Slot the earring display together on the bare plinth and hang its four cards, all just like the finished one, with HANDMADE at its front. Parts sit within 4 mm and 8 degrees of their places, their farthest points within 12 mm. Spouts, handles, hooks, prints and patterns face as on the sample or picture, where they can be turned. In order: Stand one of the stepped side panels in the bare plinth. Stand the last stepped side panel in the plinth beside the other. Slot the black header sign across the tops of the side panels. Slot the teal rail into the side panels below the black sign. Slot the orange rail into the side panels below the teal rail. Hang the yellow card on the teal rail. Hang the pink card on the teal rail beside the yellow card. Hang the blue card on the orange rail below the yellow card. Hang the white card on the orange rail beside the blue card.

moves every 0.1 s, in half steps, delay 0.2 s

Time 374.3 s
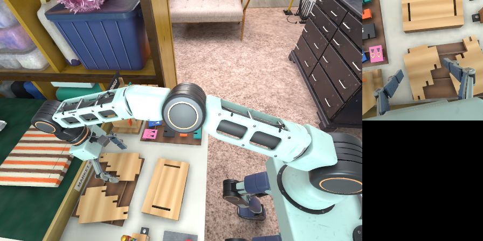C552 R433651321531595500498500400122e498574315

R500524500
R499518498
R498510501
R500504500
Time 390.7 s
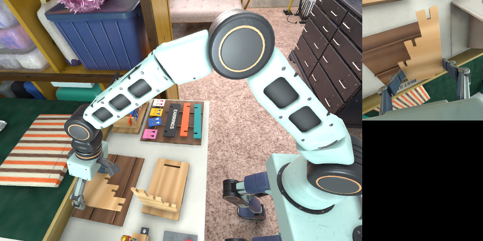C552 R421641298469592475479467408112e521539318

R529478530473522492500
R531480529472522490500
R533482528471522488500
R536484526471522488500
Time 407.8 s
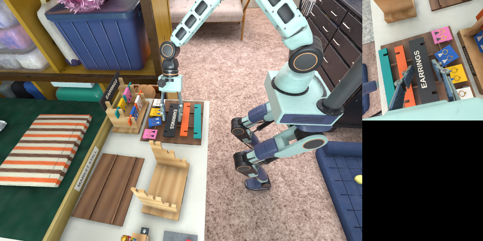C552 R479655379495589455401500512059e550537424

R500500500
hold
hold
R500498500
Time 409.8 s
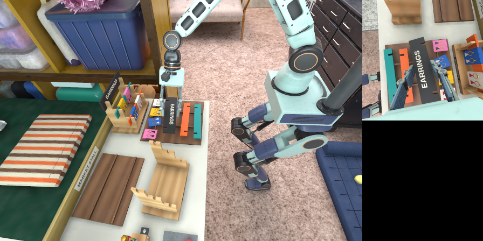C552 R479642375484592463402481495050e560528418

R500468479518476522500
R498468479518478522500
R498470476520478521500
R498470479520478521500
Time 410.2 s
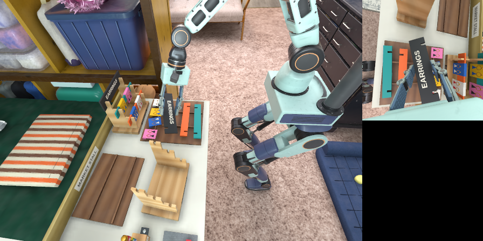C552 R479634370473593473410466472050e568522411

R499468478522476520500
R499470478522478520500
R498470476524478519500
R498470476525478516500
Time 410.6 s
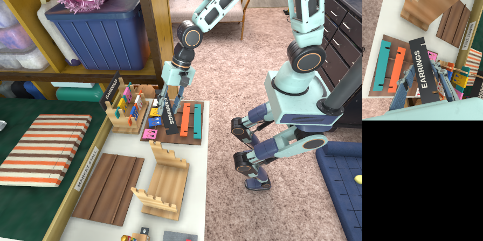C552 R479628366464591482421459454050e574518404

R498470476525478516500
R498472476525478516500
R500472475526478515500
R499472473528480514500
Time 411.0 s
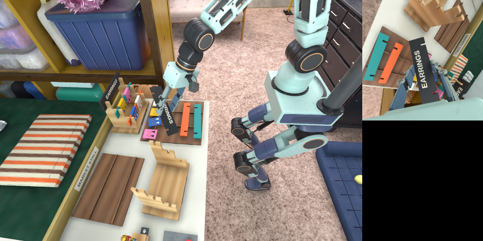C552 R478622360454589492436461434050e580517399

R498472474528480514500
R498474474527480513500
R498474474529480512500
R498474471529480512500
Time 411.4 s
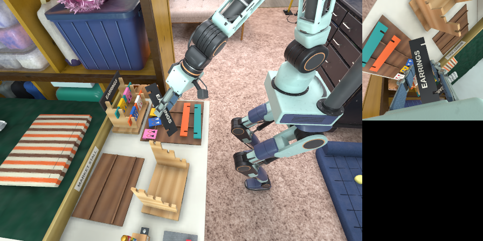C552 R478616355446584502451471418050e582516394

R498474471531480511500
R498476471532482510500
R497476470532482508500
R497478470532484508500
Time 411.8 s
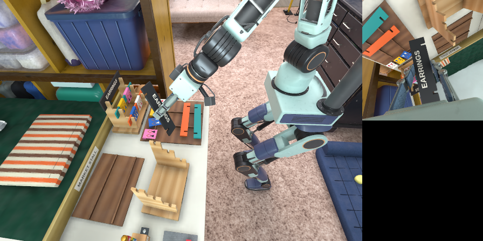C552 R478610348438578512466488407050e582517389

R497478470532484508500e485510481
R498480467532484505500
R497480470532484505500
R498482467534484504500
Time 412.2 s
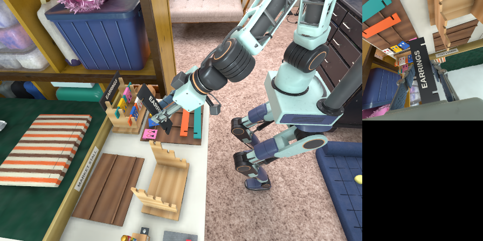C552 R477605342432570522478510403050e579519384

R498482467534486504500
R497484465536486504500
R497486465535488502500
R497488465535488502500
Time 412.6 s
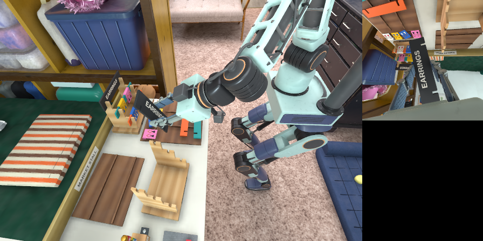C552 R477601334427561532489535407050e575523377

R495490464535488502500
R495492464535490502500
R496494463535492502500
R496496463537492501500
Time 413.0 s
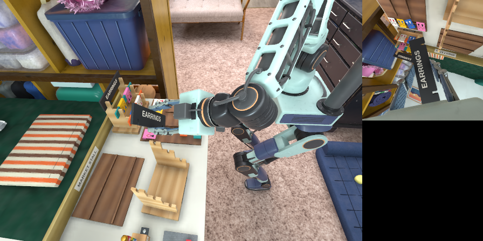C552 R476599327424551540496558419050e571529367

R496500463536492499500
R496504463537492496500
R495506464537494496500
R495508464538496498500
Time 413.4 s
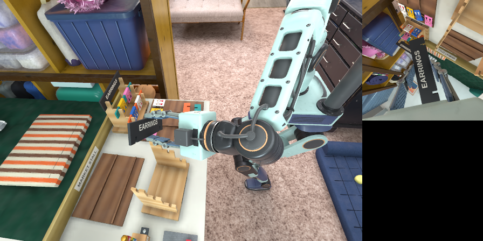C552 R475599318422538549502580441050e568538356

R495512464538496498500
R495514464537496496500
R495516469536498495500
R495520469537498494500
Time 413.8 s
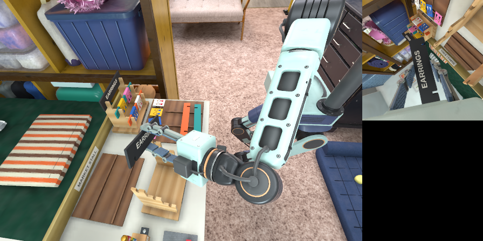C552 R474601311421527556505592462050e566550345

R495524469536498495500
R495524473534500496500
R496524480529502496500
R498520488519500497500
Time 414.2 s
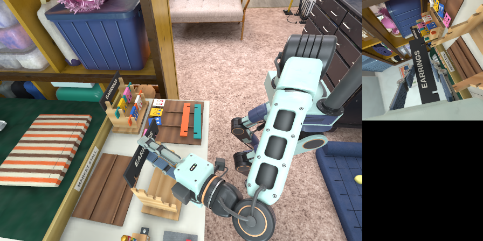C552 R472607304423514562510599491050e565565335

R499516494509498500500
R499508498
hold
hold
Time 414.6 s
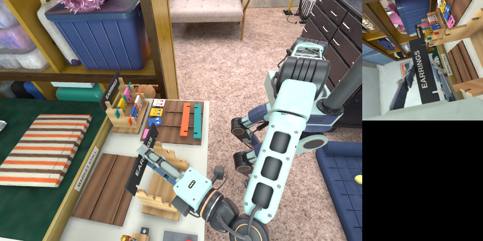C552 R472609302422510562511599498050e565572332

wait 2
R500502500
R499506498502500499500
R499508498
R499508498
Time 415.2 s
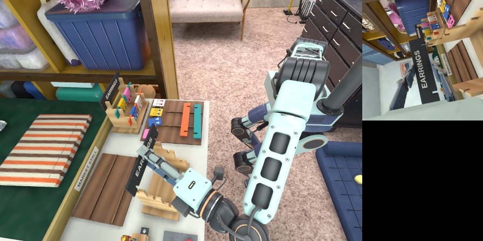C552 R472610302422510562511599498050e565572331

R499506498500498500500
R499508498
R500508500
R500510500
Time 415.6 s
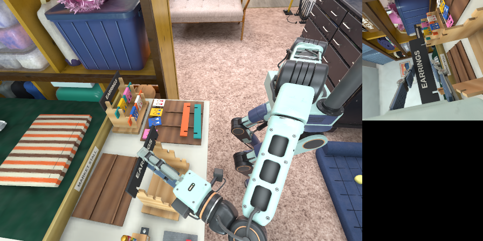C552 R472612302422510562511599498050e565573331

R500512500
R498512501
R498514501
R498516501
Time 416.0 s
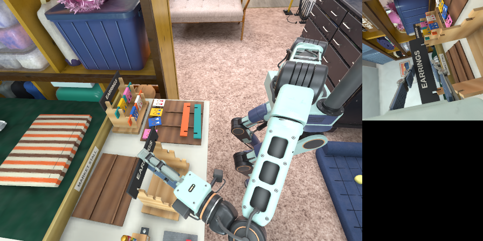C552 R472614302422509562511599498050e564574331

R498516501
R498516501
R498514501
R498514501
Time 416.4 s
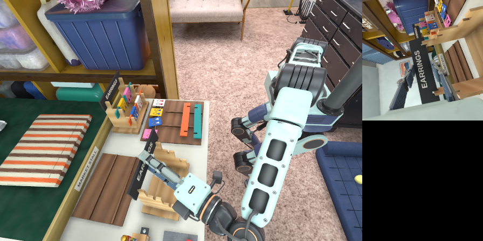C552 R472616302422509562510599499050e564576330

R501514502501500502500
R501516502502500504500
R501516502501500506500
R501514502502502508500
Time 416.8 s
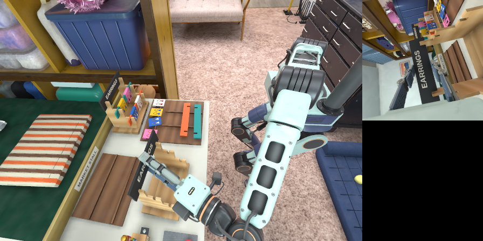C552 R472617302422508562509600499050e564578330

R501514502502502508500
R501516502502500508500
R501516502
R500516500
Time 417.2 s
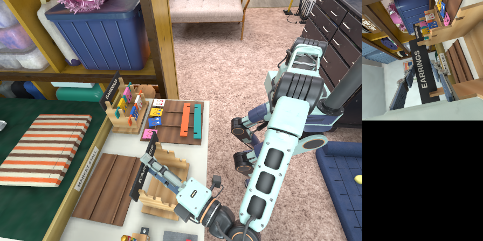C552 R472619302422501562502600501050e565582328

R500514500500500500500
hold
R500512500
hold
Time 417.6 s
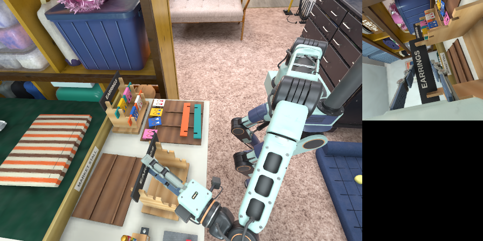C552 R472620302421499562499600501050e565583328

hold
R500510500
R500506500
R500504500
R500502500501500497510
hold
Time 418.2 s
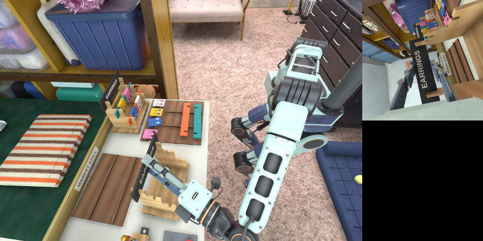C552 R472620302421499562500600501050e565583328

hold
hold
R501498502
R506498499
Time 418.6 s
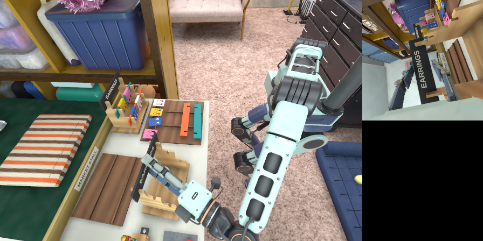C552 R472620302421500562501600501060e565583328

R514500497e498496501
R524500494
R529496496
R533494494
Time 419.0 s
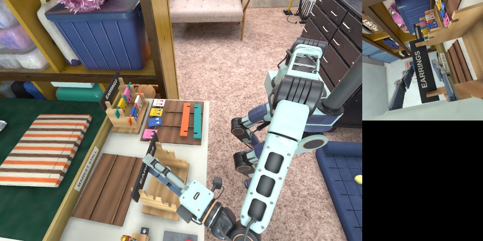C552 R474620301421500562501600501060e565581328

R528496494
R516498496
hold
hold
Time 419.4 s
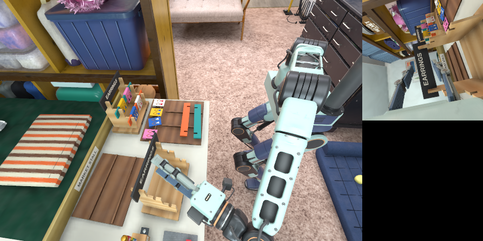C552 R480619300421500561501600501060e568578328

hold
R509500500491502500480
R521498500480502501500
R530496505471502504500
